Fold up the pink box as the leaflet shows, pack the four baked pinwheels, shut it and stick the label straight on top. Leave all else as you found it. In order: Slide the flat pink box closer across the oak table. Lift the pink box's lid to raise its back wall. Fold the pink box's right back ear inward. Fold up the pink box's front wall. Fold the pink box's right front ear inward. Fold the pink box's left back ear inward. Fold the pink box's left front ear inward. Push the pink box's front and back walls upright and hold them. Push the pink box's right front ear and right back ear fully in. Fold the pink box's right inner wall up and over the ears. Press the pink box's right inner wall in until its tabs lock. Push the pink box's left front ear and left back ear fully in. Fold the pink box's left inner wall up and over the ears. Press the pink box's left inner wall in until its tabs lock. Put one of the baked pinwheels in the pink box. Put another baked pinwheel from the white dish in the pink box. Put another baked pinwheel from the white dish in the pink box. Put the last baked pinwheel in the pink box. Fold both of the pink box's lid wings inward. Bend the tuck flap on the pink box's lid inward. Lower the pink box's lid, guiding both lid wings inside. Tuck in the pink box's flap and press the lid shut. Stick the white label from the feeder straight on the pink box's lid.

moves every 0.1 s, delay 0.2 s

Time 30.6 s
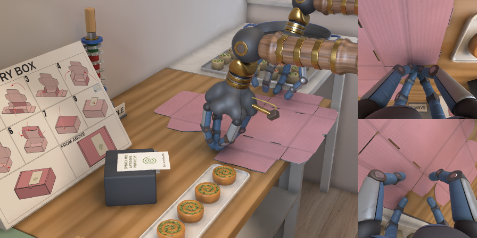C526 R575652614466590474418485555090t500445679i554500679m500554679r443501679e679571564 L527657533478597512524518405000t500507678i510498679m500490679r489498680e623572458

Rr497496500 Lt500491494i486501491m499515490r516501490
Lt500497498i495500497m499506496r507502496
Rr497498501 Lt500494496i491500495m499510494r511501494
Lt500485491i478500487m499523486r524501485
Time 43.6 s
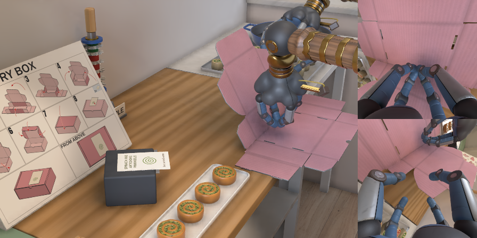C526 R577628617444569453417453530090t500445679i555500679m500555679r446500679e678571567 L567652559512593536531531410000t500508678i512497680m498489679r487500681e627573455

hold
Re494499498 Lt500497498
R502500499501500499500 L501501499m501505497
R504504497502500494500 L502505499500502500500r507500495
R507509497502502489500 L502508499500503500500
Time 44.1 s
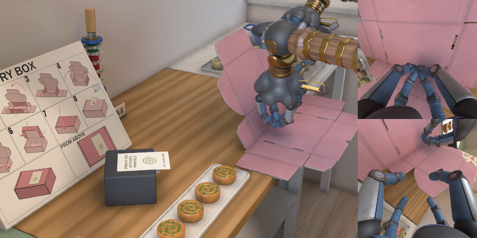C526 R577628617445569453417454530090t500445679i555500679m500555679r446500679e677571566 L567653559512593536531531410000t500508678i512497680m498489679r487500681e627573455

R509513496503502486500 L501510500501502500500
R511515496504502483500 L501510500r507499496
R511516496504502482500 L500509499
R511516496504502482500 L501510499t500498498
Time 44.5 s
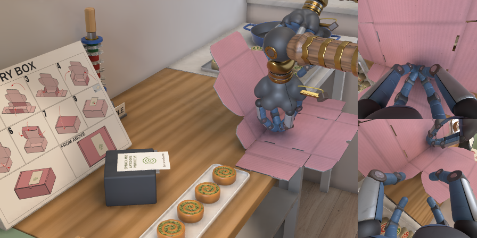C526 R582634616459581458410470531090t500445679i555500679m500555679r446500679e677571565 L568656559513592536529532410000t500508678i512497680m499489679r488500679e626573456

R511517496504502482500 L502510499t500496498i491501496m500508496r508500497
R511517497504502482500 Lt500487493i478502487m500521487r521501489
R510516497504502483500 Lt500479487i467502477m500533477r532501479
R511516498504503483500 Lt500478485i465502474m500535474r534501476
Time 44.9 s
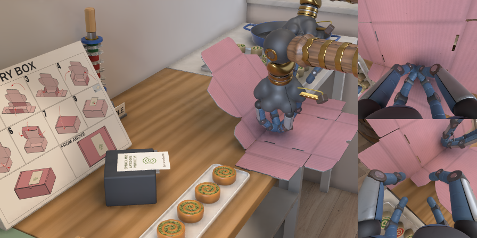C526 R587642615481591464406494533090t500445679i555500679m500555679r446500679e673570566 L567657559512592537529532410000t500507677i511497679m500488679r489498678e626573456

R511516497504503482500
R509515494505502485500 Lt500478486m500535475r534502476
R502512488508501494500
R499509482511500502500
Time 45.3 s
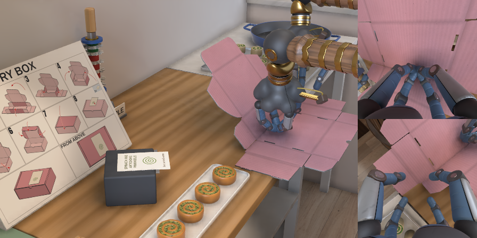C526 R592651613504596471409515538090t500445679i555500679m500555679r446500679e668569568 L567657558512592536529532410000t500505677i511497679m500489679r490498678e626573456

R498505478512499507500 Li465503475r535502476
R502500479510495510500
R511494485507490509500 Lt500478485m500536474
R518490491506486508500 Li465503474
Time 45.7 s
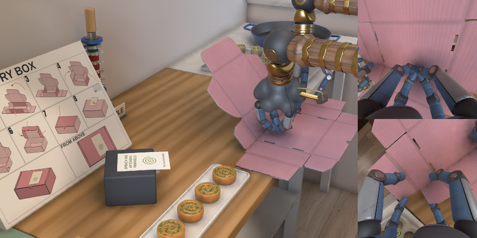C526 R592652606496599485407501536090t500445679i555500679m500555679r446500679e680572557 L567657558512592537529532410000t500505678i511497679m500489679r490498678e626573456

R517491492506484507500
R513492490506484506500 L503509501
R508493487506484505500m501499499
R502494484506484503500
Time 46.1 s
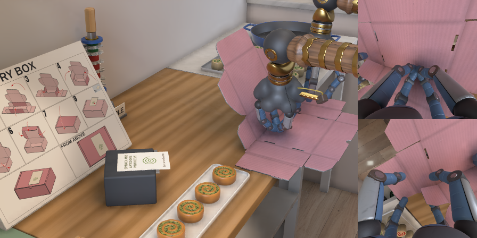C526 R599648602487599494401488511091t500445679i555500679m499555679r446500679e693574549 L567657558512592536529532410000t500505678i511497680m500489680r490498679e626573456

R495495480506483503500
R497495483507485504500
R511493495509490508500m502500500
R523493501510494511500
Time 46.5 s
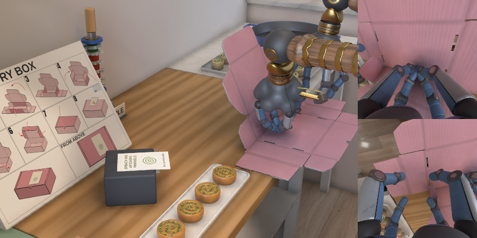C526 R598646595482598501403482486090t500445679i555500679m499554678r446500679e700574544 L567657558512592536529532410000t500505678i511497680m500489680r490498679e626573456

R530496498510497512500
R529500487510498511500
R525504470509499510500
R521507457509500510500m499501501
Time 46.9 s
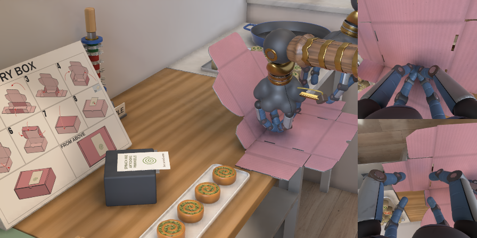C526 R609644592466593514407469478090t500445679i555500679m501554678r446500679e720570533 L567657558512592536529532410000t500505678i511497680m500489680r490498679e626573456

R519508453510499510500
R519508452509499509500m499500500
R520509452509499509500
R516512456508499509500
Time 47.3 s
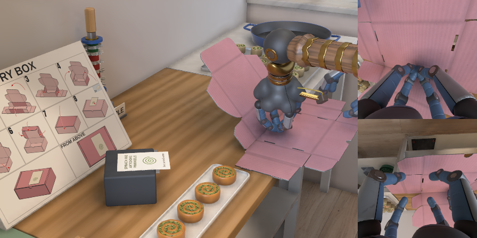C526 R617647572454585526413461472090t500445679i555500679m500555679r446500679e741560520 L567657558512592537529532410000t500505678i511497680m500489680r490498679e626573456

R508518464505499506500e512487480
R499524475503500503500e501500500
R491527486e492508510
R486523494e487511513
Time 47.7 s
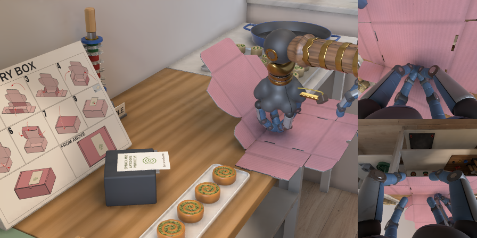C526 R619656558447579532416457468090t500445679i555500679m500555679r446500679e747555512 L567657558512592537529532410000t500505678i511497680m500489680r490498679e626573456

R485512501
R487503502
R493499502
R498499501
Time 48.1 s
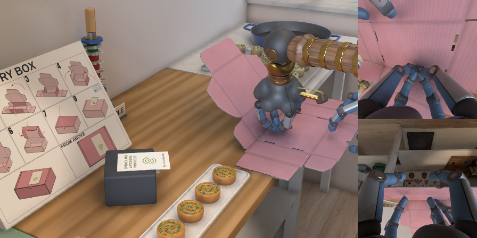C526 R614660557447579532416456468090t500445679i555500679m500555679r446500679e742559515 L567657558512592537529532410000t500505678i511497680m500489680r490498679e626573456

hold
hold
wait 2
R500501502
hold
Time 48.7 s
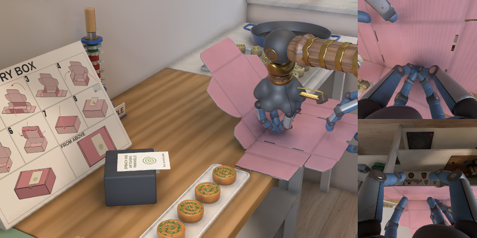C526 R613660557447579531416457468090t500445679i555500679m500555679r446500679e741559516 L567657558512592537529532410000t500505678i511497680m500489680r490498679e626573456

hold
hold
R495498503
R490494505499500500500
R492485505498501499500
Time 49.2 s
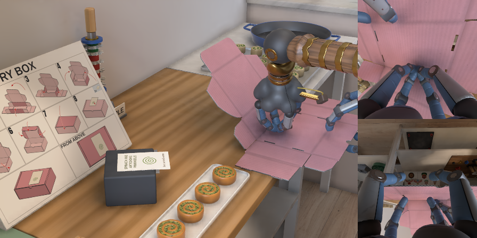C526 R612660558447579531416456468090t500445679i555500679m500555679r446500679e741559516 L567657558512592537529532410000t500505678i511497680m500489680r490498679e626573456

R497476503497502497500
R495472505495503496500
R492472507494504495500t500503499
R486475510494504495500
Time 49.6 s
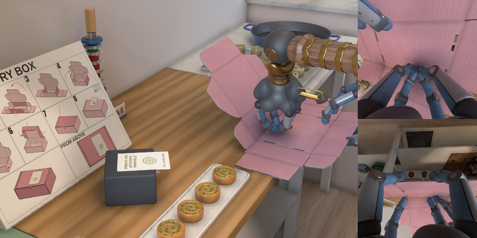C526 R610653560450581529414457471092t500443680i555500679m500555679r446500679e741560519 L567656559512592537529532410000t500505678i511497680m500489680r490498679e626573456

R481479513495503495500 L503512500499501499500
R476484515496501495500t500504499
R473489516497501495500i497505499
R473495516i495506499
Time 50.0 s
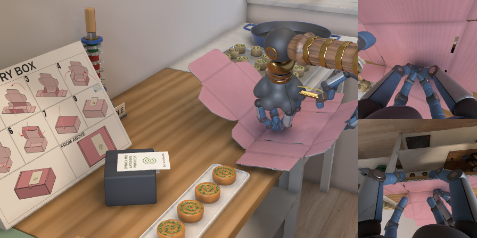C526 R605644563457587525410462479091t500444679i558495679m500555679r446500679e732565523 L567656559512592537528532410000t500505677i511496680m500488680r490497679e626573456

R475499515i494507499
R482500511i493508499
R490499506t500499500i492512499
R505497497i492509499
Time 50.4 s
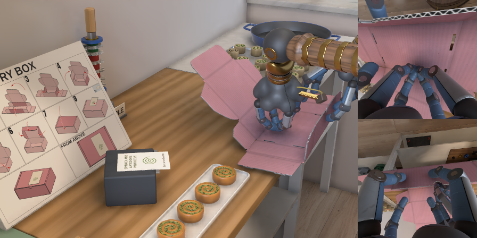C526 R595642569461589523409465479088t500447678i559493679m500555679r446500679e722569528 L567657559512592537528532410000t500505678i511497680m500488680r490497679e626573457

R519495490i493510499
R529501488501500502500i495508499
R532508490502500503500
R528512495502501504500i498502500
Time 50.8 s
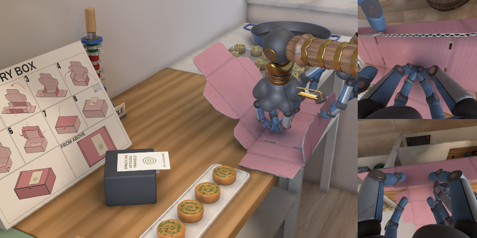C526 R599641567460589523409465479089t500446678i553502678m500555679r446500679e729566525 L567657559512592537528532410000t500505678i511497680m500488680r490497679e626573457

R522512498502501503500i499501500
R513508499501500502500i501496500
Ri503494501
Ri504494501
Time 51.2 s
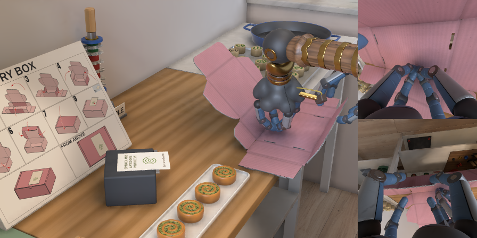C526 R610646565456586525411461479089t500446678i551506678m500555679r446500679e738562521 L567657559512592537528532410000t500505678i511497680m500488680r490497679e626573457

Lt500481487i468504477m501533477r532503478
R501500502 Lt500487491i476504484m501525484r523503485
R504501513501496498500 Lt500493495i485505491m502516490r514502492
R508503526502492496500 Lt500486491i475504484m501526483r524502485
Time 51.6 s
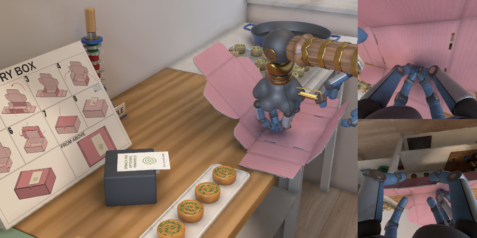C526 R610646565456586525411461479089t500446678i554500679m500555679r446500679e738562521 L567657559512592537528532410000t500505678i511497680m500488680r490497679e626573457

R512505538503488494500 Lt500478485i465504473m501536473r535503475
R514506544503485493500 Lm500536473
R512505540503484493500
R507503531504485493500 Li465503474
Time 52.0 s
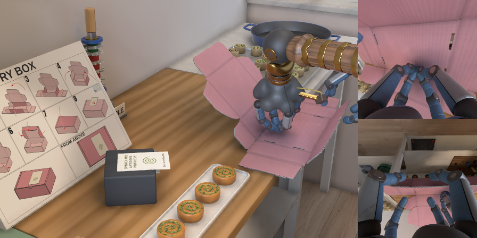C526 R614648578459588522412468465089t500446678i555500679m500555679r446500679e739564529 L567657559512592537528532410000t500505677i511497679m501488680r490496678e626573457

R503502522505485493500 Lm499537473r535504475
R501502515506484493500
R499501513505484494500
R497499513504485495500
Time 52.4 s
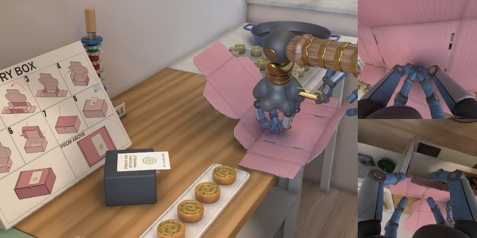C526 R617650591464591518423481440089t500446678i555500679m500555679r446500679e736566538 L567657559512592537528532410000t500505677i511497679m500488680r490496678e626573456

R490493512500489498500e485506508
R483487511495493502500
R479484508491498504500
R476484504488502506500
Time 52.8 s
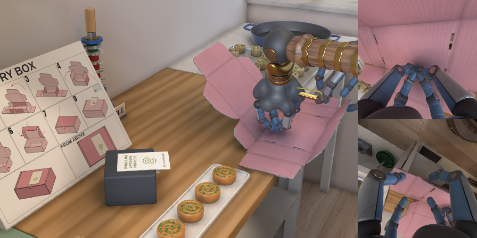C526 R613648596464592513433484427089t500446678i555500679m500555679r446500679e730568542 L567657559512592537528532410000t500505677i511497679m500488680r490496678e626573456

R477487498487506506500i498501499
R480490491487509504500
R486490487488511501500i497502499 L504507498
R491488488490511497500i498503500 L503505498
